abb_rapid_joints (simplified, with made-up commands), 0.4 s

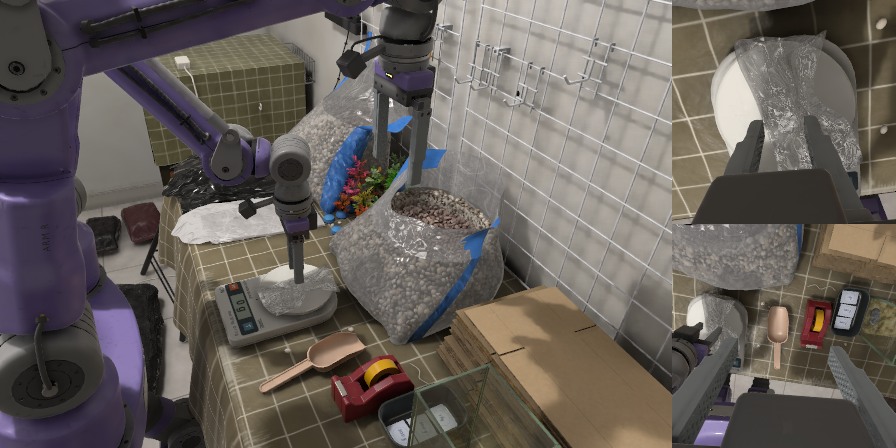R joints -3 5 75 0 82 3, 436 -157 374, 0 0 -100, 0 -100 0, 80. L joints -23 13 132 -3 83 14, 342 18 82, 0 1 -100, -16 -99 -1, 35. Torso joints 287. Camera 73 -692 704, 37 74 -56, 89 -45 0
T_ROB_R: MoveAbsJ [-2.6,4.8,74.8,-0.4,82.2,2.6], v10, fine, tool0;
T_ROB_R: g_MoveTo 80.0;
T_ROB_L: MoveAbsJ [-22.8,13.0,132.0,-3.3,83.2,13.6], v10, fine, tool0;
T_ROB_L: g_MoveTo 34.8;
Set_torso [286.8];

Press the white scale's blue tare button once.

T_ROB_R: MoveAbsJ [-3.3,2.8,77.0,-0.5,82.1,3.3], v40, fine, tool0;
T_ROB_R: g_MoveTo 40.0;
T_ROB_L: MoveAbsJ [-22.9,11.0,129.5,-3.3,83.1,13.7], v40, fine, tool0;
